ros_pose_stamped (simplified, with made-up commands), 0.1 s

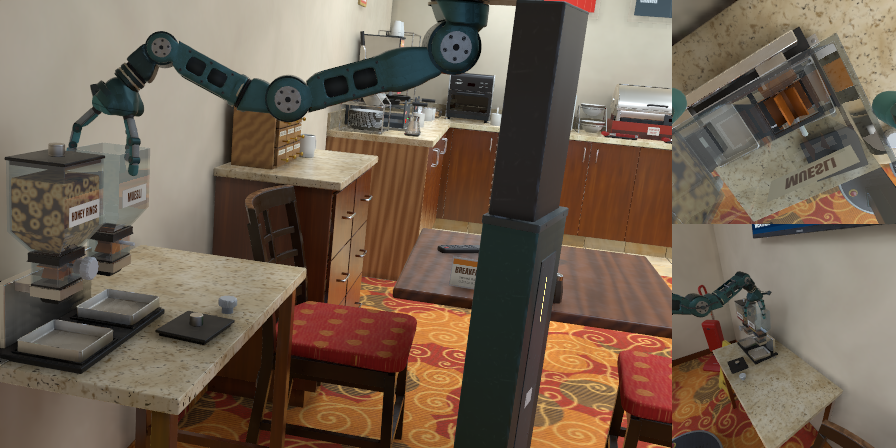R 639 363 342, 11 4 -99, -68 -73 -10, 136, tips 0 -78 153, 63 36 154, -68 40 153. Base. Camera -478 1449 585, 46 -86 -22, -87 -49 8
pose: {position: {x: 0.6391, y: 0.3635, z: 0.3423}, orientation: {x: -0.929, y: 0.365, z: -0.045, w: 0.039}}
gripper: {position: 0.1359}
thumb: {thumb_x: 0.0000, thumb_y: -0.0776, thumb_z: 0.1526}
index: {index_x: 0.0625, index_y: 0.0361, index_z: 0.1541}
middle: {middle_x: -0.0684, middle_y: 0.0395, middle_z: 0.1532}
base: {forward: 0.0000, left: 0.0000, turn_left: 0.000}

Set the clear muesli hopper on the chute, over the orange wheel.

pose: {position: {x: 0.6391, y: 0.3636, z: 0.3425}, orientation: {x: -0.929, y: 0.365, z: -0.045, w: 0.039}}
gripper: {position: 0.1478}
thumb: {thumb_x: 0.0000, thumb_y: -0.0838, thumb_z: 0.1526}
index: {index_x: 0.0705, index_y: 0.0408, index_z: 0.1530}
middle: {middle_x: -0.0728, middle_y: 0.0414, middle_z: 0.1523}
